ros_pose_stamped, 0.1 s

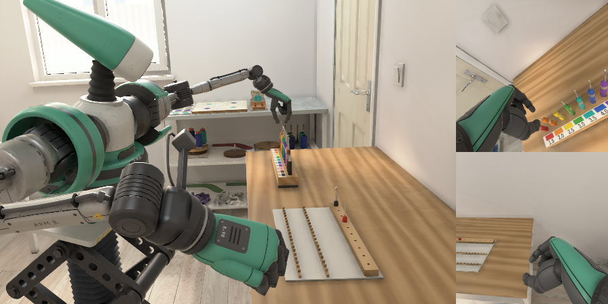R 512 -387 210, 1 60 -80, 100 -3 -1, 13, tips 15 27 124, 15 67 126, 6 44 74, -10 41 66, -21 39 60. L 419 733 178, 0 0 -100, -98 -21 0, 8, tips 15 -30 124, 15 -63 125, 6 -44 74, -10 -40 66, -22 -39 60. Base. Camera 603 -880 522, -24 93 -28, 97 24 -5
right_pose: {position: {x: 0.5125, y: -0.3875, z: 0.2104}, orientation: {x: -0.682, y: -0.659, z: -0.226, w: 0.223}}
right_gripper: {position: 0.0134}
right_thumb: {thumb_x: 0.0153, thumb_y: 0.0269, thumb_z: 0.1243}
right_index: {index_x: 0.0154, index_y: 0.0667, index_z: 0.1256}
right_middle: {middle_x: 0.0065, middle_y: 0.0438, middle_z: 0.0740}
right_ring: {ring_x: -0.0097, ring_y: 0.0405, ring_z: 0.0657}
right_little: {little_x: -0.0213, little_y: 0.0391, little_z: 0.0595}
left_pose: {position: {x: 0.4185, y: 0.7333, z: 0.1777}, orientation: {x: 0.779, y: -0.627, z: 0.000, w: 0.002}}
left_gripper: {position: 0.0077}
left_thumb: {thumb_x: 0.0149, thumb_y: -0.0305, thumb_z: 0.1240}
left_index: {index_x: 0.0153, index_y: -0.0627, index_z: 0.1250}
left_middle: {middle_x: 0.0065, middle_y: -0.0436, middle_z: 0.0744}
left_ring: {ring_x: -0.0097, ring_y: -0.0404, ring_z: 0.0660}
left_little: {little_x: -0.0215, little_y: -0.0388, little_z: 0.0595}
base: {forward: 0.0000, left: 0.0000, turn_left: 0.000}

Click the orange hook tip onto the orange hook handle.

right_pose: {position: {x: 0.5124, y: -0.3876, z: 0.2103}, orientation: {x: -0.682, y: -0.659, z: -0.226, w: 0.223}}
right_thumb: {thumb_x: 0.0152, thumb_y: 0.0270, thumb_z: 0.1243}
right_index: {index_x: 0.0148, index_y: 0.0662, index_z: 0.1253}
right_middle: {middle_x: 0.0064, middle_y: 0.0437, middle_z: 0.0740}
right_ring: {ring_x: -0.0098, ring_y: 0.0406, ring_z: 0.0656}
right_little: {little_x: -0.0211, little_y: 0.0391, little_z: 0.0596}
left_pose: {position: {x: 0.4183, y: 0.7330, z: 0.1714}, orientation: {x: 0.779, y: -0.627, z: 0.000, w: 0.002}}
left_thumb: {thumb_x: 0.0144, thumb_y: -0.0306, thumb_z: 0.1238}
left_index: {index_x: 0.0148, index_y: -0.0632, index_z: 0.1250}
left_middle: {middle_x: 0.0066, middle_y: -0.0435, middle_z: 0.0748}
left_ring: {ring_x: -0.0102, ring_y: -0.0402, ring_z: 0.0660}
left_little: {little_x: -0.0213, little_y: -0.0388, little_z: 0.0598}
base: {forward: -0.0001, left: 0.0000, turn_left: 0.000}
